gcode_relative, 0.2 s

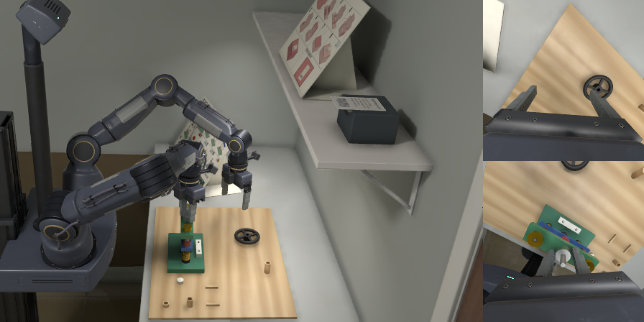R 408 -28 165, 0 0 -100, 58 -81 0, 35. L 579 162 111, 0 0 -100, 55 -83 0, 105. Base. Camera 354 -1588 1190, 12 88 -47, 99 -9 8

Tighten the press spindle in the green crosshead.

T1 G91 G1 X-0.5 Y0.8 Z0.4 A-0.1 B-0.2 C7.0 S0.0
